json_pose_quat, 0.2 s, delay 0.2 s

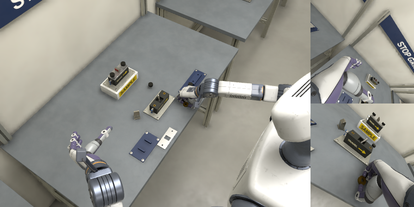R 498 -352 -5, 1 0 -100, 100 0 1, 15, tips 17 23 106, 18 63 107, 6 44 74, -10 40 66, -22 39 59. L 553 182 443, 40 -88 -25, -79 -47 39, 96, tips 15 12 123, 21 -106 124, 4 -106 125, -13 -107 122, -28 -104 102. Camera 168 422 1175, 32 -48 -82, -84 -55 0
{"right": {"position": [0.498, -0.352, -0.005], "rotation": [0.003, 0.707, 0.708, 0.002], "gripper": 0.015, "thumb": [0.017, 0.023, 0.106], "index": [0.018, 0.063, 0.107], "middle": [0.006, 0.044, 0.074], "ring": [-0.010, 0.040, 0.066], "little": [-0.022, 0.039, 0.059]}, "left": {"position": [0.553, 0.182, 0.443], "rotation": [0.432, 0.738, -0.281, 0.437], "gripper": 0.096, "thumb": [0.015, 0.012, 0.123], "index": [0.021, -0.106, 0.124], "middle": [0.004, -0.106, 0.125], "ring": [-0.013, -0.107, 0.122], "little": [-0.028, -0.104, 0.102]}}

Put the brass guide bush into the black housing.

{"right": {"position": [0.495, -0.352, 0.000], "rotation": [0.001, 0.707, 0.707, 0.000], "gripper": 0.009, "thumb": [0.017, 0.028, 0.105], "index": [0.018, 0.059, 0.106], "middle": [0.006, 0.044, 0.069], "ring": [-0.010, 0.040, 0.060], "little": [-0.020, 0.039, 0.054]}, "left": {"position": [0.554, 0.182, 0.443]}}
